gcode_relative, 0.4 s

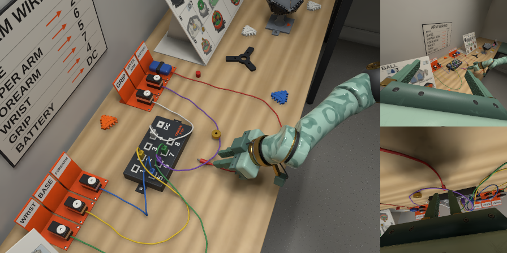R 519 -202 49, 71 -1 -71, 2 100 0, 22. L 454 296 404, 65 -72 -24, -76 -63 -18, 110. Base. Camera 392 231 826, 25 -52 -82, -92 -39 -4

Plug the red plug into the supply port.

T1 G91 G1 X11.2 Y0.3 Z-26.4 A0.0 B0.0 C0.0 S22.3
